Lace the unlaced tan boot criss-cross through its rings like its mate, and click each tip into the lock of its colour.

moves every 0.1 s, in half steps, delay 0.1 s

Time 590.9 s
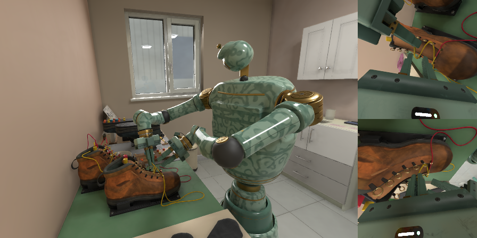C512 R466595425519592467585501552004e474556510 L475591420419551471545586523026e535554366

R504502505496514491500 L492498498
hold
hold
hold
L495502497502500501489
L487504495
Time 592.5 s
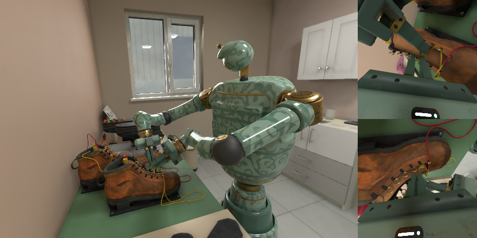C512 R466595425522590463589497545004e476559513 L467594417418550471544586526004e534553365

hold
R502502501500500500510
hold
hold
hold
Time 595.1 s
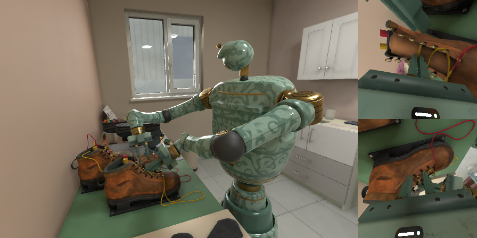C512 R456593432523589461593492536022e476557516 L460597414416550478546586520004e534549363

R504516493501498503500 L492502521
R505518491 L489504526
R502518492502498501500 L486504531
R499516497502500501500 L483504532
R498508499
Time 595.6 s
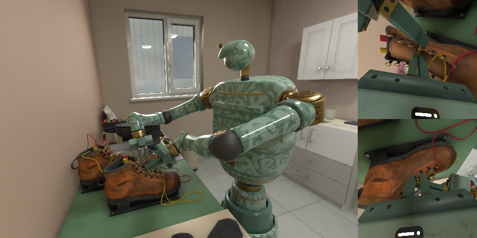C512 R457597430523590462592492537014e477558514 L459597418417550477547586519004e533549367

R498504499 L489504514
hold
R498500503500498500486
hold
hold
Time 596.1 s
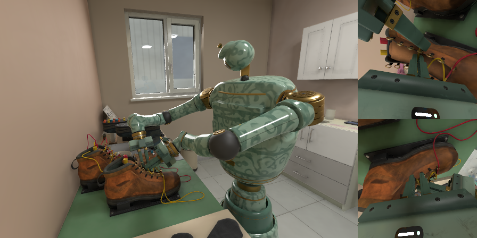C512 R457598429522590462592493537012e477559514 L459597419417550476547586519004e532550369

hold
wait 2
R499500502498502499510
hold
R499500502500500500500
hold
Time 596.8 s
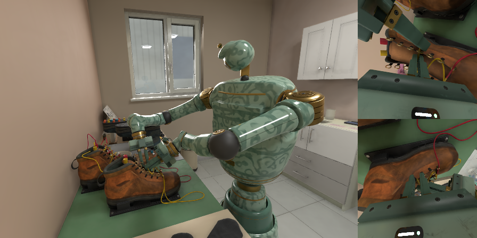C512 R457598429522590462593493537014e477559514 L459597419417550476547586519004e532550369

R498498503 L494504506e499494495
R496490507 L499504495e500492484
R493482508500500500514 L504504481
R493478508 L510502467
R497478505 L513492461
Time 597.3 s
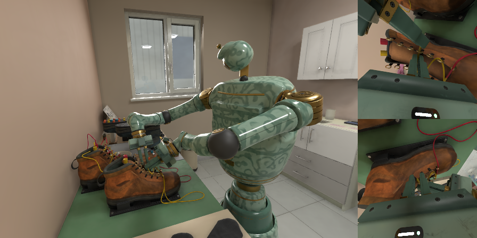C512 R456596431522590462593493537028e476557515 L459597418416550479547586519004e533548365

R498478503 L510476478
R497484505 L511464502
R499492506 L512462514
L512466514
L512470514
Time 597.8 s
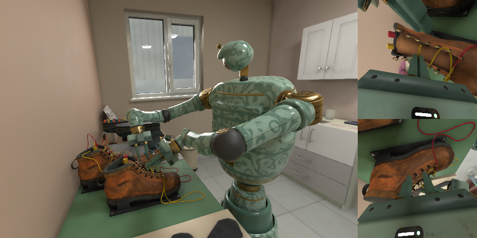C512 R455592432522590462592493538028e476556516 L462591415416550478547586520004e533546362

hold
L502502501e499496502
L498520492e501500498
L496530486
L494534487
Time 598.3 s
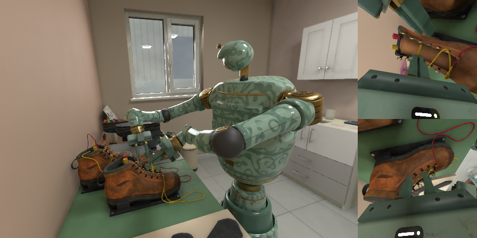C512 R456592432522590462592493538028e476555516 L463590416416550478546586520004e533546362

L489532491
L489528496
L492520498
L496510500
L500504500
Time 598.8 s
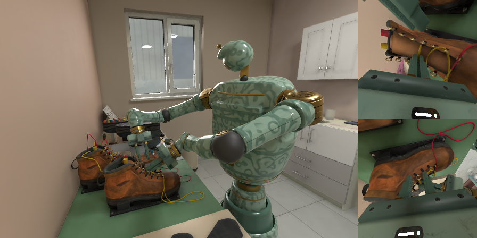C512 R456592432522590462592493538028e476555516 L461597414416550478546586520004e534548362

hold
hold
hold
R502508497500496500486 L500500507
R504516493498494499500 L498500515
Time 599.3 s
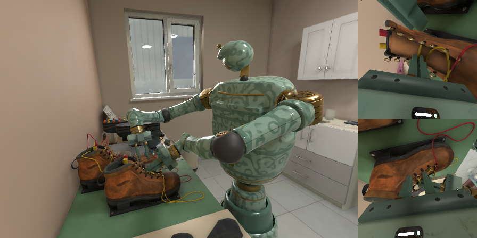C512 R456593432522590462592493539014e476556515 L461598414416550478546586520004e534549363

R505520491498492499500 L494500522
R503520490500490500500 L491500523
R503520490500492500500 L487502522
R502520492500492500500 L487502518
L490504513e495496516
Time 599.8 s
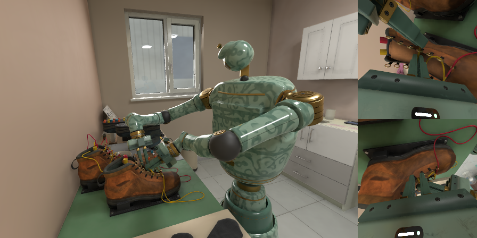C512 R457598429526590464589493546014e476558512 L459597419417550477546586519004e532550368

R498504499
hold
R499502502498500499486
hold
hold
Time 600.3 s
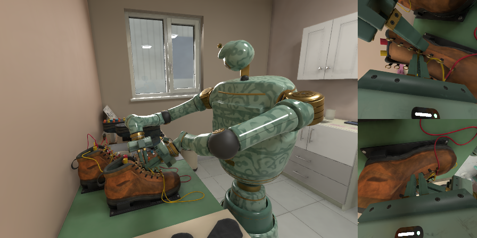C512 R457599429526589463588493546005e476558512 L459597420417550477546586519004e532549369

hold
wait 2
L494506506503500499510
L494506506503500499508
hold
L496512507504502500500
